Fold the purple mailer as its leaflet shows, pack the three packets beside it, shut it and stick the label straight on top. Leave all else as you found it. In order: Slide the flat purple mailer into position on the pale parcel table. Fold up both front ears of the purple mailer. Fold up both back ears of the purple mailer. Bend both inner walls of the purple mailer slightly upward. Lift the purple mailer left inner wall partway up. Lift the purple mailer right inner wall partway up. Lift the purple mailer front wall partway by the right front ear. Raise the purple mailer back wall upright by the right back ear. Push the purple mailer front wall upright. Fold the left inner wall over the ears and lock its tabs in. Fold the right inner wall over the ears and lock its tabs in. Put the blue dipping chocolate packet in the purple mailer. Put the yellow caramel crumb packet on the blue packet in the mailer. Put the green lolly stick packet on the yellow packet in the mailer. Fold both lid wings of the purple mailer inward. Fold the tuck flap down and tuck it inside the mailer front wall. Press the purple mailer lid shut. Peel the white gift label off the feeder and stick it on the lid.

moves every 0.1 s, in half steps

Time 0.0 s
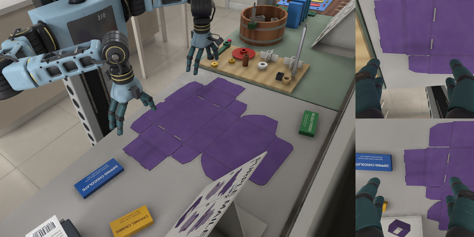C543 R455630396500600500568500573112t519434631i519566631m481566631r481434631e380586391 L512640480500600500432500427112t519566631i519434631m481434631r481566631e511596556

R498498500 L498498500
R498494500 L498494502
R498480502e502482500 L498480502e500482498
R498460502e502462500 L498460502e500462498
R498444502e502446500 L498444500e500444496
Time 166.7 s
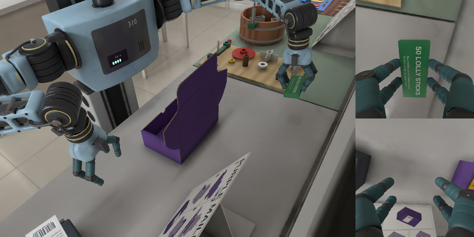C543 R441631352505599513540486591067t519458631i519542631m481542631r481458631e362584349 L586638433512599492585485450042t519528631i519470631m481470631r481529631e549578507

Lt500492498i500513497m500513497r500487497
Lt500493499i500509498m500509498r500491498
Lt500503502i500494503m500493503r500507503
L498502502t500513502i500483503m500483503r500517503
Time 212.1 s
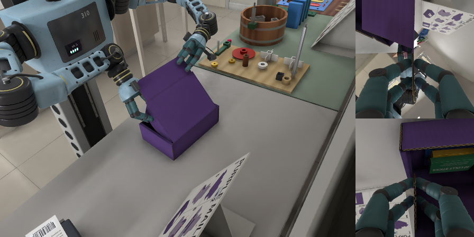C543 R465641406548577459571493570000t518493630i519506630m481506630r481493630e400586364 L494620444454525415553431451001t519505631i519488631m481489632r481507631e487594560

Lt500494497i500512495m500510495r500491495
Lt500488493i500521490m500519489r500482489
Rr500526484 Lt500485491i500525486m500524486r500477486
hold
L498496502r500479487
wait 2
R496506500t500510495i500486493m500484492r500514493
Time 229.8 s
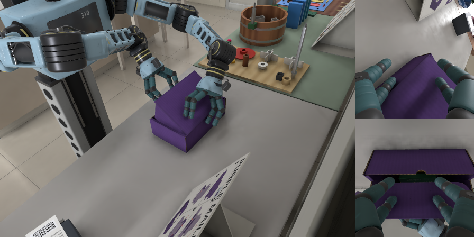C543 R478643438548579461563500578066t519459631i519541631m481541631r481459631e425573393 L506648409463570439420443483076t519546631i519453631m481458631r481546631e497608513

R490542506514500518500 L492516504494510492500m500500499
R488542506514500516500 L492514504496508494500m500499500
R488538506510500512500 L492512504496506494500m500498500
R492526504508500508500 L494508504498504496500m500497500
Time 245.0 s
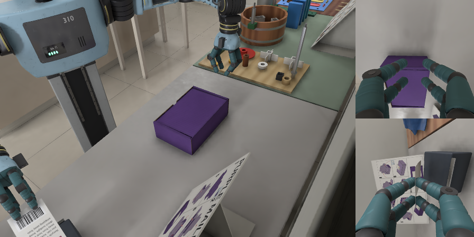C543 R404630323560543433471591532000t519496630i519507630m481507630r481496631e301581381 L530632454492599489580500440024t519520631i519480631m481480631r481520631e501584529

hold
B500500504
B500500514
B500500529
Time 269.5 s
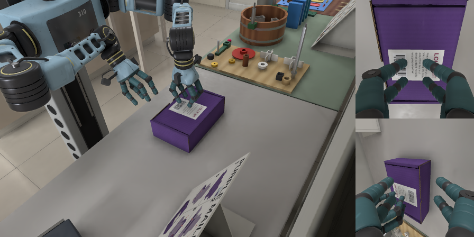C543 R458634423548583473434555552070t519457632i519543631m481543631r481457631e406580371 L494644430501600499581499441024t519520631i519480631m481480631r481522632e489593506

R397474377526484524500 L456524522r500498499
R401478377524492522500 L472538512
R405482379522496524500 L486540508
R409484385520498522500 L492530506
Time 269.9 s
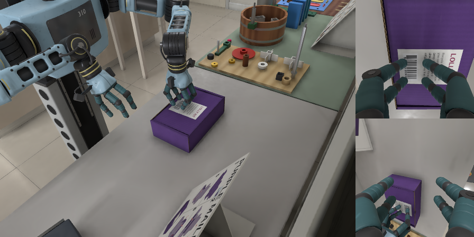C543 R442631403539591488425539554070t519457632i519543631m481543631r481457631e371581357 L490649432500600500581500441024t519520631i519480631m481480631r481520631e489596509

R417484393520498522500 L496518504
R435488417518500518500
R460492448512500514500
L500496502
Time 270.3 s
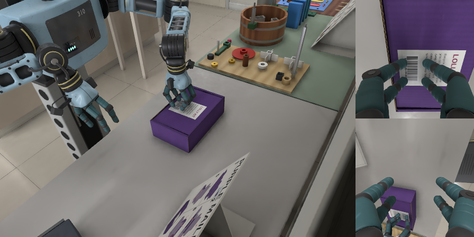C543 R433630391531595496422528557070t519457632i519543631m481543631r481457631e349582358 L489650432501600500581499441024t519520631i519480631m481480631r481520631e489597509

L500476504
L506458514
L516444534
L535440566
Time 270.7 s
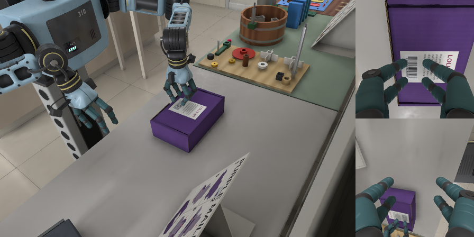C543 R432630390529596497422526557070t519457632i519543631m481543631r481457631e348583358 L491644434500600500581500441024t519520631i519480631m481480631r481520631e490595510

L555442600
L573444627
L583448645
L583450649
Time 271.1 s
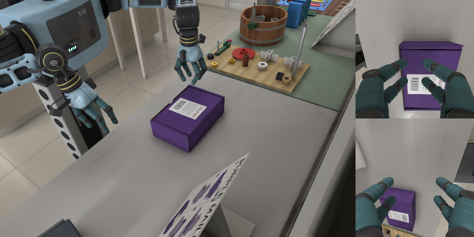C543 R432630390529596497422526557070t519457632i519543631m481543631r481457631e348583358 L502635453500600499581499441024t519520631i519480631m481480631r481520631e492591526

L577454639
L559464610
R498500500 L537478568
hold
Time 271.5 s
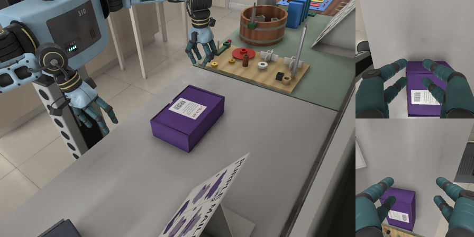C543 R432629391529596497422526557070t519457632i519543631m481543631r481457631e348583358 L511630470500600499581500441024t519520631i519480631m481480631r481520631e491589542

hold
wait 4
R498498502 L498500502
L498500504
Le500496500
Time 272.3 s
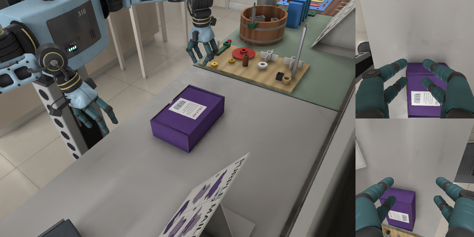C543 R432629390529596497422526557070t519457632i519543631m481543631r481457631e348583358 L511630470500600500581500441024t519520631i519480631m481480631r481520631e491589543

hold
hold
R498500502
hold
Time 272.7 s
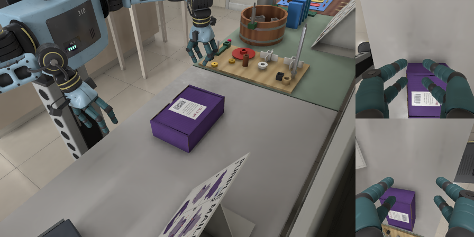C543 R432629390529596497422526557070t519457632i519543631m481543631r481457631e348582358 L511630470500600500581500441024t519520631i519480631m481480631r481520631e491588543

hold
hold
hold
hold
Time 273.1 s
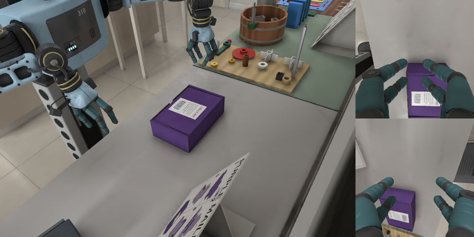C543 R432630390529596497422526557070t519457632i519543631m481543631r481457631e348582358 L511630470500600500581500441024t519520631i519480631m481480631r481520631e491588543

hold
hold
hold
hold
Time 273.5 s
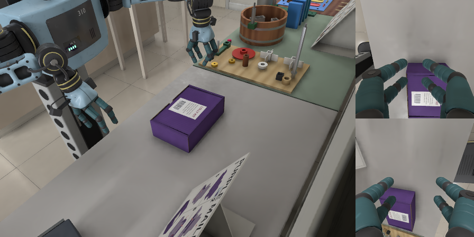C543 R432630390529596497422526557070t519457632i519543631m481543631r481457631e348582358 L511630470500600500581500441024t519520631i519480631m481480631r481520631e491588543

done
